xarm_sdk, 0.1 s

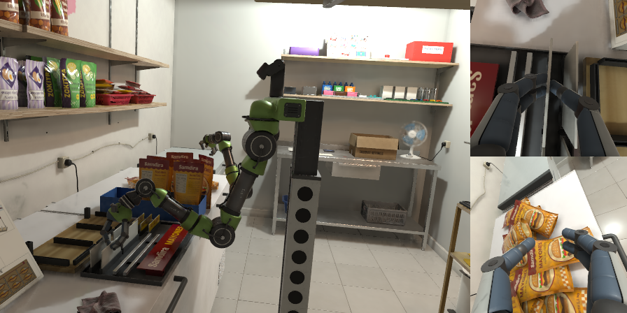R 451 -681 1104, 25 -74 -63, -90 6 -42, 42, tips 0 -30 146, 12 29 147, -12 29 147. L 564 444 921, 0 57 -82, 100 0 0, 0, tips 0 7 145, 12 -8 146, -12 -8 146. Base. Camera 14 1624 1477, 11 -98 -17, -99 -12 6
right.set_servo_cartesian([450.7, -681.0, 1104.3, -146.2, -40.7, -117.2])
right.set_gripper_position(284)
right.move_thumb(0.0, -30.1, 145.7)
right.move_index(11.5, 28.9, 146.7)
right.move_middle(-11.5, 29.2, 146.5)
left.set_servo_cartesian([563.6, 444.3, 921.1, -179.8, -35.0, 89.8])
left.set_gripper_position(0)
left.move_thumb(0.0, 6.9, 144.5)
left.move_index(11.5, -8.3, 145.9)
left.move_middle(-11.5, -8.0, 146.2)
base.move(0.0, 0.0, 0.0)

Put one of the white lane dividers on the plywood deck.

right.set_servo_cartesian([450.6, -681.0, 1104.3, -146.2, -40.7, -117.2])
right.set_gripper_position(286)
right.move_index(11.5, 28.6, 146.7)
right.move_middle(-11.5, 29.3, 146.5)
left.set_servo_cartesian([563.9, 444.5, 958.8, -180.0, -35.0, 89.9])
left.move_thumb(0.0, -12.4, 133.0)
left.move_index(11.5, 7.9, 138.5)
left.move_middle(-11.5, 8.1, 138.1)
base.move(-0.1, -0.3, 0.0)
